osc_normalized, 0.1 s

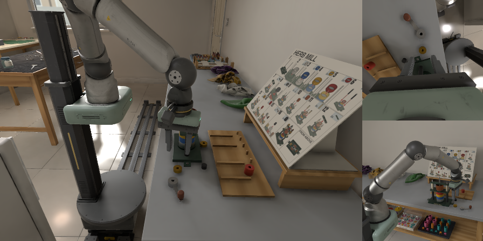R 404 -412 892, 0 1 -100, -97 23 1, 46. Base. Camera 398 -891 1240, 2 88 -47, 100 -1 3

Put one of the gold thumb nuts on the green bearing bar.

[-0.002, 0.000, -0.070, 0.002, 0.002, 0.087, 0.17, 0.000, 0.000, 0.000]
